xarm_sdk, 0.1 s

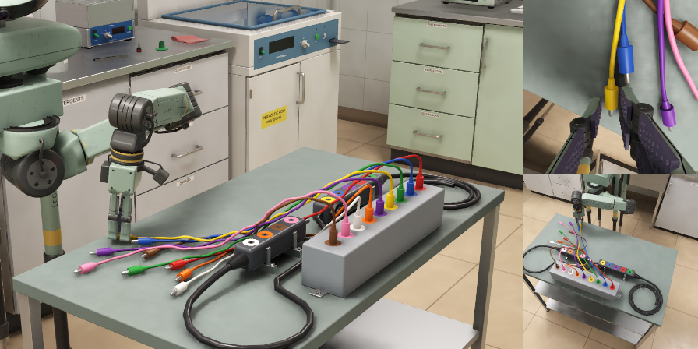R 498 -9 877, -11 -7 -99, 54 -84 0, 21. Base. Camera 1684 -1161 1576, -55 76 -33, 81 59 1
arm.set_servo_cartesian([498.2, -8.8, 877.5, -180.0, 7.3, 32.6])
arm.set_gripper_position(152)
base.move(0.0, 0.0, 0.0)

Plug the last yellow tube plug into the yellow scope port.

arm.set_servo_cartesian([497.7, -7.9, 871.5, -180.1, 7.2, 32.6])
base.move(0.0, 0.2, 0.0)
